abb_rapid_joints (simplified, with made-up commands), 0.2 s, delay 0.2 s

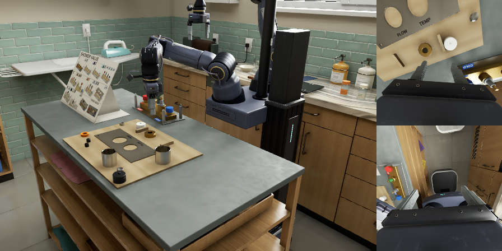R joints -50 31 0 74 -13 90 51, 371 71 346, 0 0 -100, 0 -100 0, 110. L joints 22 69 -116 111 77 92 -77, 119 560 108, 0 0 -100, 89 -46 0, 62. Torso joints 561. Base. Camera -947 1272 563, 70 -60 -38, -65 -76 1
T_ROB_R: MoveAbsJ [-49.7,31.3,-0.2,74.0,-12.7,90.2,51.2], v10, fine, tool0;
T_ROB_R: g_MoveTo 110.0;
T_ROB_L: MoveAbsJ [22.3,69.4,-115.6,110.7,76.6,92.1,-76.6], v10, fine, tool0;
T_ROB_L: g_MoveTo 61.5;
Set_torso [560.9];
Set_base [0.0,0.0,0.0];

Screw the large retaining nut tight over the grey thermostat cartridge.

T_ROB_R: MoveAbsJ [-49.6,31.3,-0.3,74.0,-12.7,90.2,51.1], v10, fine, tool0;
T_ROB_L: MoveAbsJ [33.1,71.1,-109.3,105.3,82.8,90.4,-57.6], v300, fine, tool0;
Set_base [0.1,0.0,0.0];
